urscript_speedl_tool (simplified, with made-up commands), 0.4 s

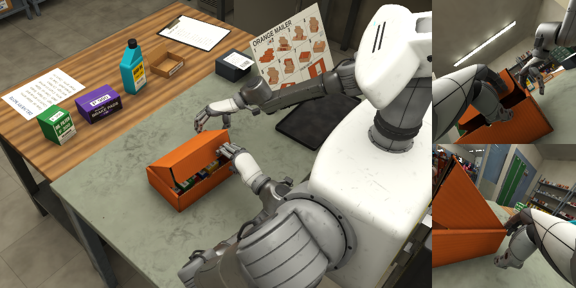R -28 1027 1016, -32 91 -25, -94 -34 -2, 58, tips 12 13 134, 25 86 135, 6 89 135, -11 89 131. L 36 976 850, -54 59 61, 39 81 -44, 48, tips 13 -18 134, 25 -82 135, 6 -83 135, -11 -84 131. Base. Camera 1087, 0 73 69, 100 1 0

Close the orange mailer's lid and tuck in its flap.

right: speedl(in_tool([0.049, 0.011, -0.053, 0.00, 0.00, 0.01]), a=5)
right: rq_move(114)
right: set_thumb([0.000, 0.000, 0.000])
right: set_index([0.000, 0.000, 0.000])
right: set_middle([0.000, 0.000, 0.000])
right: set_ring([0.000, 0.000, 0.000])
left: speedl(in_tool([0.001, -0.004, -0.006, -0.06, 0.01, 0.01]), a=5)
left: rq_move(133)
left: set_thumb([0.000, 0.000, 0.000])
left: set_index([-0.001, -0.005, -0.001])
left: set_middle([0.000, 0.000, 0.000])
left: set_ring([0.000, 0.000, 0.000])
set_base([0.000, 0.000, 0.000])
